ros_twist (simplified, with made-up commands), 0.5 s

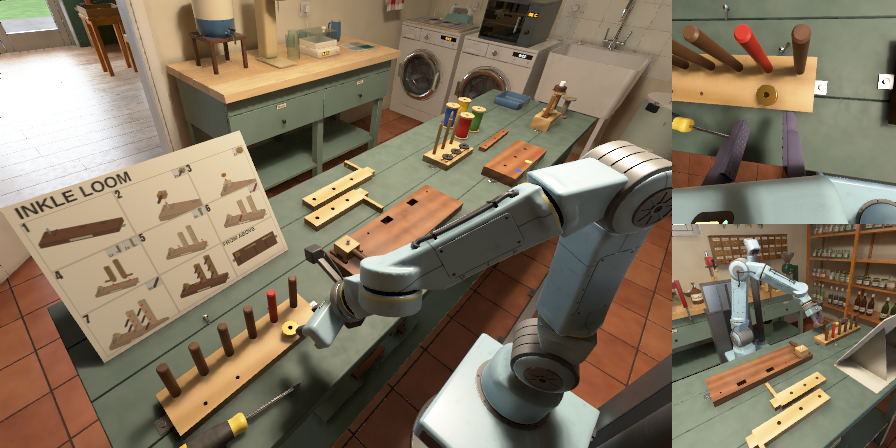R 398 324 88, 59 15 -79, 26 -97 1, 40. Camera 140 576 601, 51 -57 -65, -72 -70 5

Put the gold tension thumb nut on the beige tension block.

twist: {linear: {x: 0.022, y: 0.017, z: -0.034}, angular: {x: 0.01, y: 0.00, z: 0.02}}
gripper: {position: 0.040}
